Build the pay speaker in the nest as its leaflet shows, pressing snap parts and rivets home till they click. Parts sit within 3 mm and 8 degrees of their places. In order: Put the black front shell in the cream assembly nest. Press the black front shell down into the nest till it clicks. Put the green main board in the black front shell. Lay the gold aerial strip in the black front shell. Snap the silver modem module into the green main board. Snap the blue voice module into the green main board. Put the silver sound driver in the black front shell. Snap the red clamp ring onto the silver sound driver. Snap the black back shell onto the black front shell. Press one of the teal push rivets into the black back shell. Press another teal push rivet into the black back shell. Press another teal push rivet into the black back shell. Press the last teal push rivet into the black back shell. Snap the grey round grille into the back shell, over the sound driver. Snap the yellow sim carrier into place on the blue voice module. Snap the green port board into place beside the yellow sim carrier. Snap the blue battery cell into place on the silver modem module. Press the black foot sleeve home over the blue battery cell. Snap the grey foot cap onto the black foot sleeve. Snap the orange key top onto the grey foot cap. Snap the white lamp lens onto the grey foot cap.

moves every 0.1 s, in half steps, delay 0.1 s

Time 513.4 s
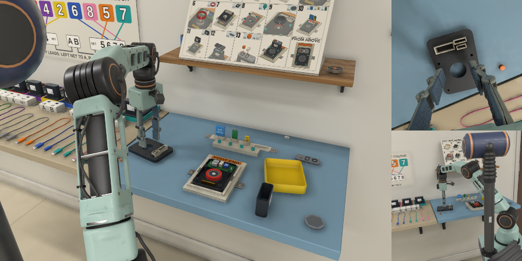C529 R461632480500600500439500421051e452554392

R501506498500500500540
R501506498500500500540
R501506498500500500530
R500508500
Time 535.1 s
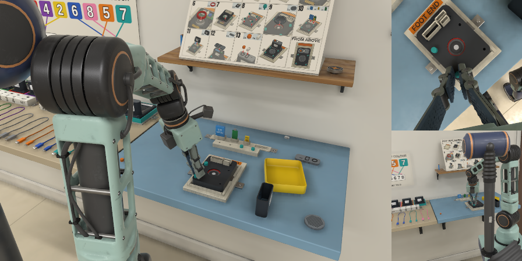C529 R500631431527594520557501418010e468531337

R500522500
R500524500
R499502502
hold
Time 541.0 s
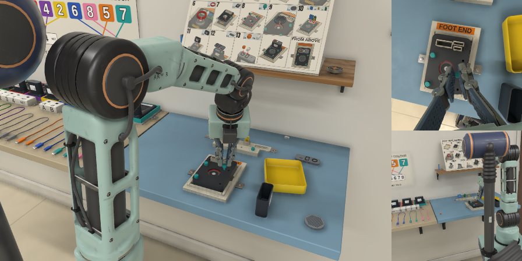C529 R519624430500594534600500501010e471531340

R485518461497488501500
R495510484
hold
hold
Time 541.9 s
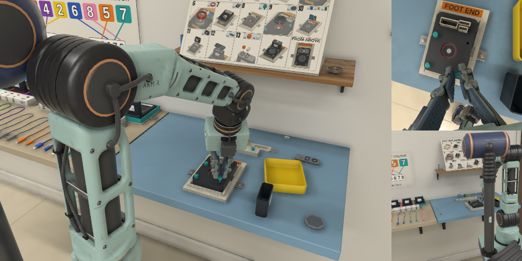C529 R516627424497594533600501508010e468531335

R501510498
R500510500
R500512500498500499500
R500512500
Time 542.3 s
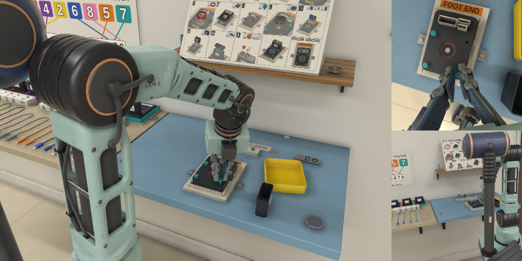C529 R516629423497594533600501507010e468531335

R499510502500500500500
R500510500
R500512500
R500516500
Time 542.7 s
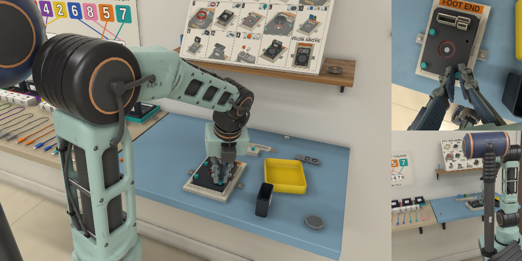C529 R516631423497594533600501507010e469531336

R500520500
R500522500
R501502503
hold
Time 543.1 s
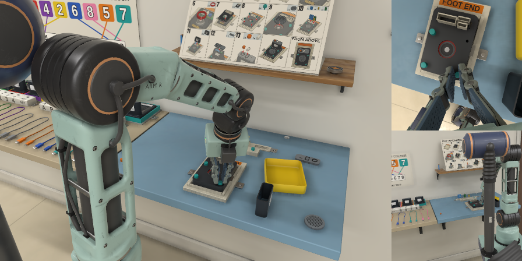C529 R516631423497594533600501507010e469531336

hold
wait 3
R500500500
hold
hold
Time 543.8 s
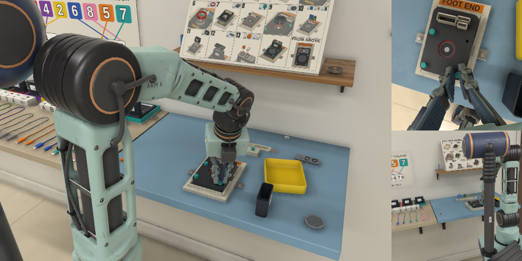C529 R516631423497595532600501507010e469531336

hold
R500500500500500500510
hold
hold
hold
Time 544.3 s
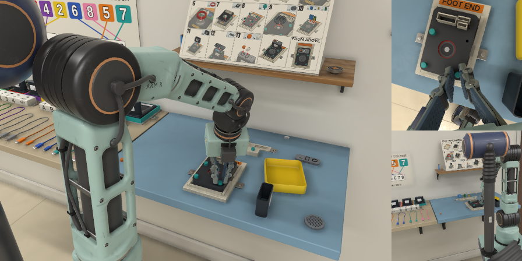C529 R516631423497595532600501507017e469531336

R501496503
R508484513
R516474527
R532478551502500501500
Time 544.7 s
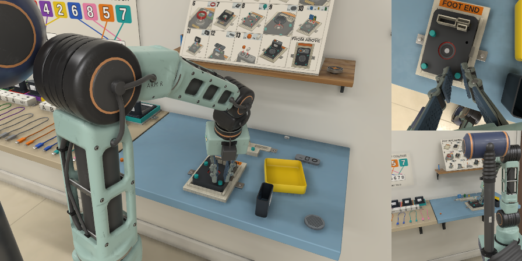C529 R517629424497595533600501507020e469531337

R547488575
R560498594504500501500
R563500601504500499500
R566502604505500497500
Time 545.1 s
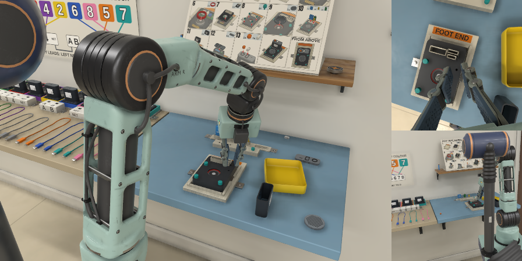C529 R527626439496594533600501507020e477533350

R565506604
R560512598506500500500
R553516587
R543518567505502497500
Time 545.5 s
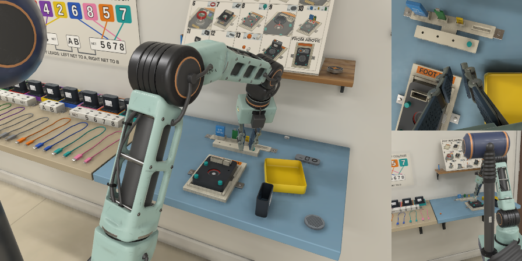C529 R541628461496594535600501508020e490542370

R529520547505502497500
R513512525
hold
R500498500
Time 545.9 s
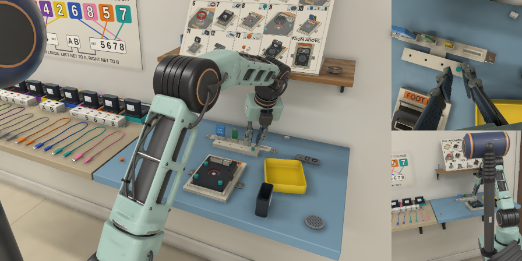C529 R547632472497593537600501507020e496549379

hold
hold
R501506504
R502514507
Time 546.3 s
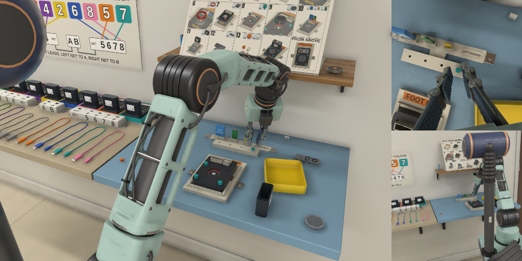C529 R547632472497593537600500507020e496548378

R501520509
R501520509
R500514506
R499508504
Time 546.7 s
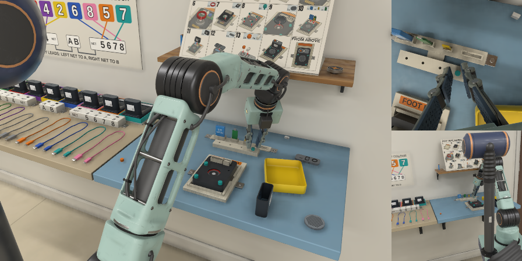C529 R548635474497593537600500507020e497550380

hold
hold
hold
R500500500500498500480
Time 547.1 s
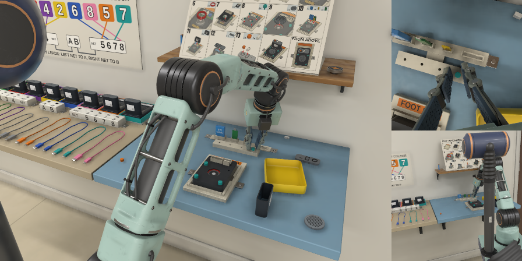C529 R548636474497593538600500507020e497550381

hold
R500500500500500500500
hold
hold
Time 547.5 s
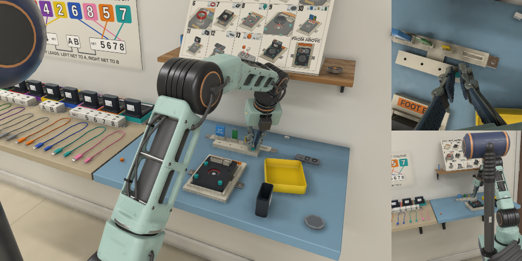C529 R548636474497593538600500508011e497550381

hold
R500496500
R501478498
R497458495
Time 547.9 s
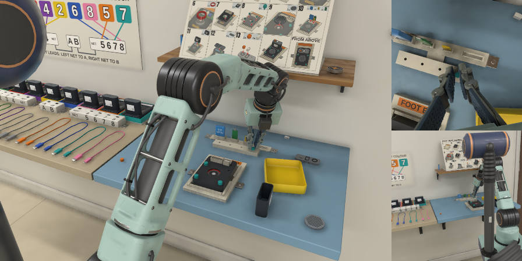C529 R548636474497593537600500508010e497550380

R489444484
R476446465
R461458439
R447474419
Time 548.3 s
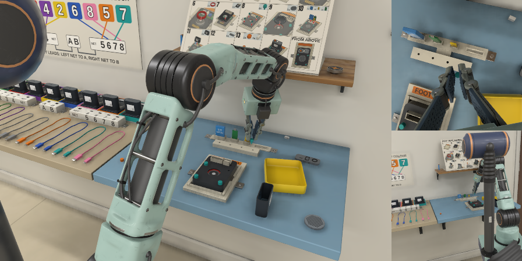C529 R544624469498592538600500508010e493546375

R439490410
R439502410
R445512418
R452516429
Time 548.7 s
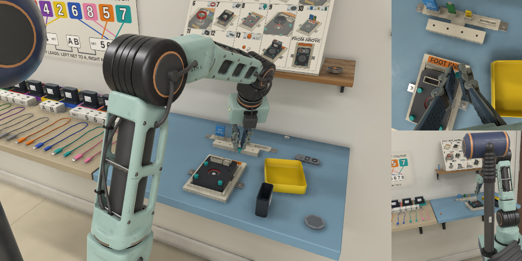C529 R531623450498592539600499508010e482535357

R465522446
R475522462
R487512481
hold
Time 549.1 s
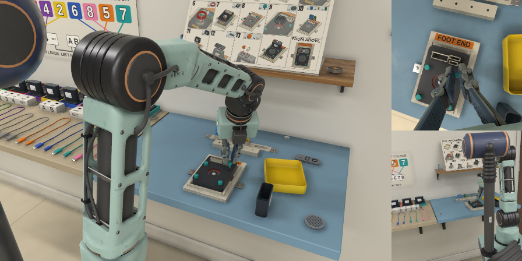C529 R524627439497592538600500508010e475532347

hold
hold
R500502500
R500504500
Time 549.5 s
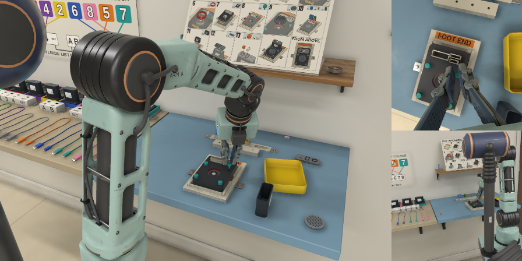C529 R524627439497593538600500508010e475532347

R500508500499500502500
R500510500
R500510500
R500510500
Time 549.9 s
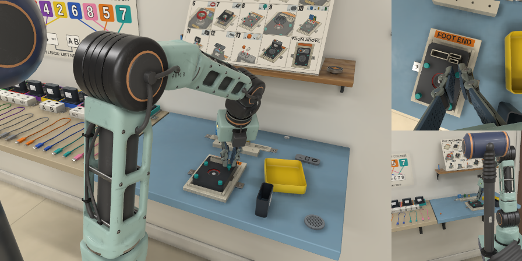C529 R524629439496593537600501508010e476532347

R500510500
R500510500
R500512500
R500512500
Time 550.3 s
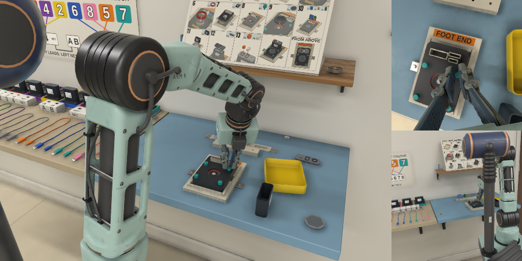C529 R524631439496593537600501508010e476533348

R500512500
R500516500
R500520500
R502522501
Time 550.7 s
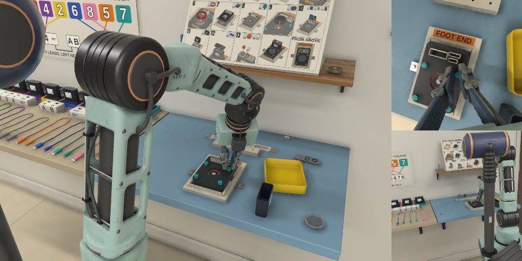C529 R524631439496592538600501508010e476533348

R501526503
R501502503500500500500
hold
hold
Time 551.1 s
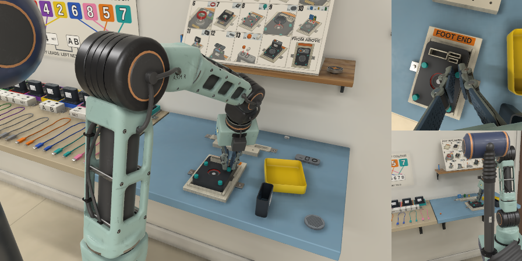C529 R524631439496592538600501508010e476533348

hold
hold
hold
R500500500500500500500
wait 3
R500500500500500500540
R500500500500500500540
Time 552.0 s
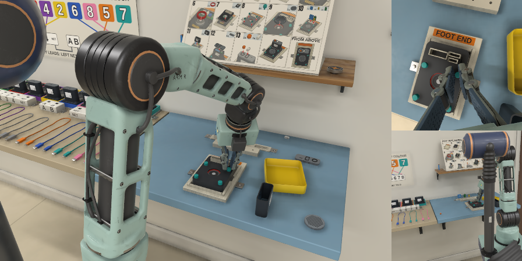C529 R524631439496592538600501508010e476533348

R500500500500500500540
R500500500500500500537
hold
hold
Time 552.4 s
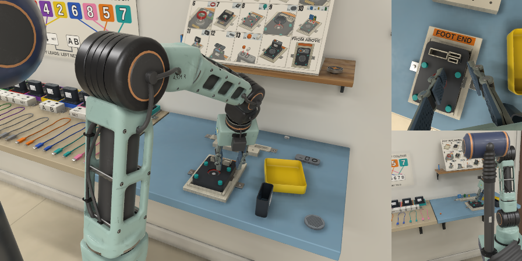C529 R524631439496592538600501508053e476533348

R502496501
R505482497498504499500
R512468489494506498500
R528466472492510499500
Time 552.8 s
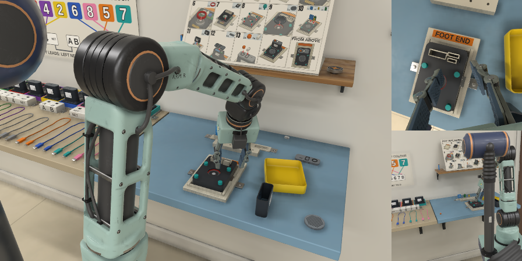C529 R525628438497593537600501506056e476532347

R549474453489514501500
R564484439485518501500
R573492432483522501500
R576498428483522501500
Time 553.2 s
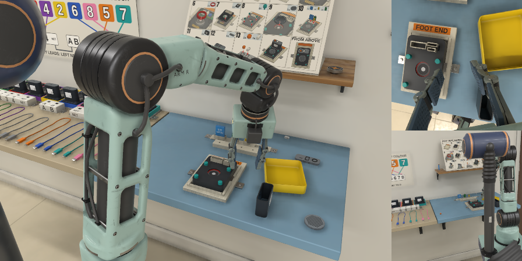C529 R536623427501596528600501494056e476532346

R577500427483522501500
R577504427482522503500
R577508427482522503500
R578516429484522503500
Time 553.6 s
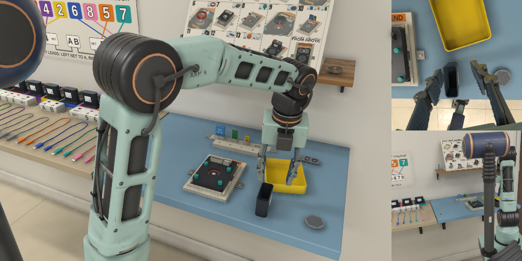C529 R553623411503599515597501477056e481533348

R573522432484522503500
R564534439484520503500
R554540451487516502500
R539540466491514503500
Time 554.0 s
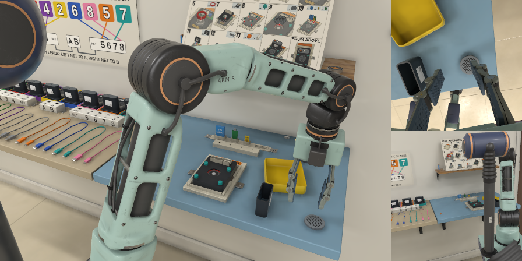C529 R568629396501600504593500462056e490536354

R521536480493510502500
R509520491
R503506499498502499500
R500500500
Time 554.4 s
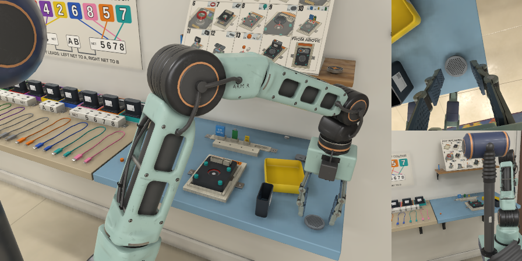C529 R572635392500600500590500457056e495539358

hold
hold
R498506499
R496514499503498499500
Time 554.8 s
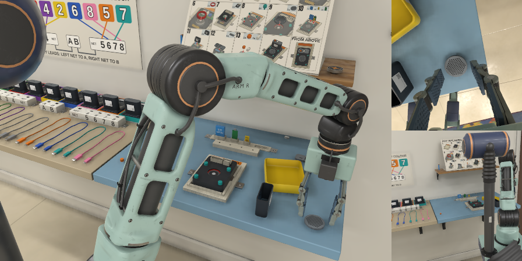C529 R572635392500600499590500456056e495539358

R498518499
R500516500500500500500
R499512502
R499508502
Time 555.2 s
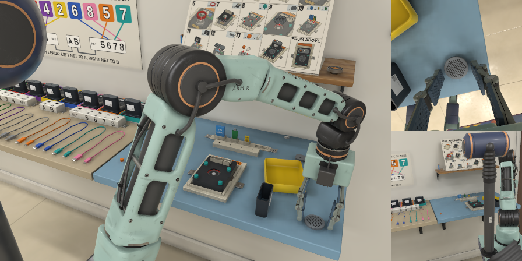C529 R572639392500600500590500457056e496539358

hold
hold
hold
R500500500500500500476
hold
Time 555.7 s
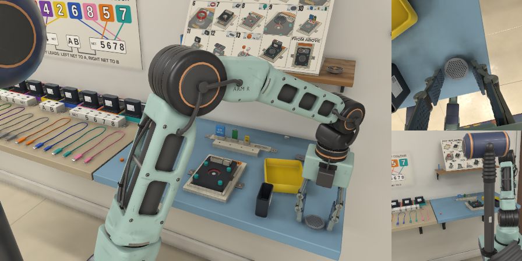C529 R572640392500600500590500457056e496539358

hold
hold
hold
hold
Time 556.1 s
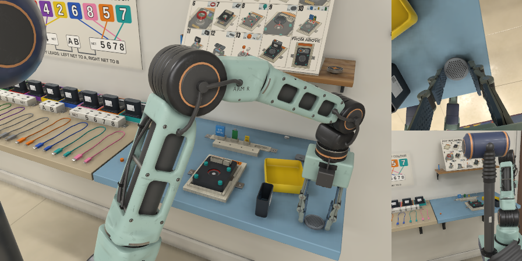C529 R572640392500600500590500457046e496539358

R500494500
R497474501
R492452506
R477436518
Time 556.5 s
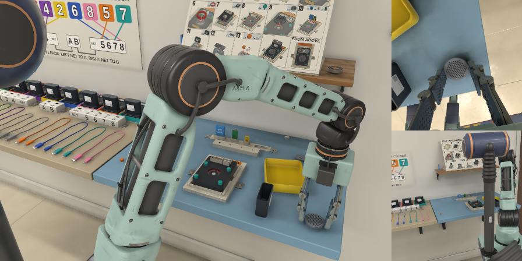C529 R572637392500600500590500457046e495539358

R458434530
R434442547
R415458560
R404476567
